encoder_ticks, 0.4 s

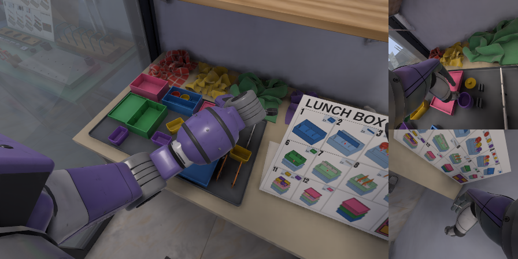R joints -12 147 23 132 114 -78 71, 261 -272 281, -79 -26 -55, 60 -48 -64, 46, tips 15 16 124, 21 78 125, 4 78 125, -12 79 122. L joints 49 3 -35 86 -22 -91 66, 561 98 61, 8 6 -99, -80 -59 -10, 8, tips 15 -30 125, 15 -63 126, 7 -44 74, -10 -40 66. Torso joints 468. Base. Head 24 54. Camera 136 30 566, 54 24 -81, 41 -91 0
1906,3716,2307,3549,3345,1155,2855,46,15,16,124,21,78,125,4,78,125,-12,79,122,2603,2088,1655,3027,1800,1018,2799,8,15,-30,125,15,-63,126,7,-44,74,-10,-40,66,468,0,0,2048,2321,2663

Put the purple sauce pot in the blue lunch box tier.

1906,3716,2306,3549,3344,1155,2855,46,15,17,124,21,78,125,4,78,125,-12,79,122,2595,2090,1646,3024,1811,1038,2798,8,15,-30,125,15,-63,126,7,-44,74,-10,-40,66,468,0,0,2048,2321,2662
